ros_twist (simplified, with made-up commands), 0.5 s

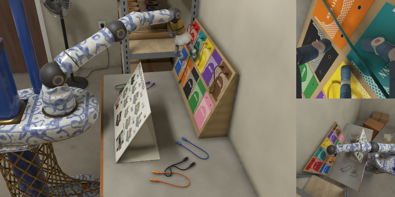R 724 295 225, 38 0 -93, 93 0 38, 51, tips 0 -33 147, 29 17 147, -29 17 147. Base. Camera 329 -1131 963, 10 81 -57, 99 -12 -1

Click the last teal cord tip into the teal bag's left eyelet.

twist: {linear: {x: -0.009, y: -0.001, z: -0.054}, angular: {x: 0.00, y: 0.00, z: 0.00}}
gripper: {position: 0.016}
thumb: {thumb_x: 0.000, thumb_y: 0.025, thumb_z: 0.000}
index: {index_x: -0.021, index_y: -0.012, index_z: 0.000}
middle: {middle_x: 0.023, middle_y: -0.013, middle_z: 0.000}
cmd_vel: {linear: {x: 0.000, y: 0.000}, angular: {z: 0.000}}
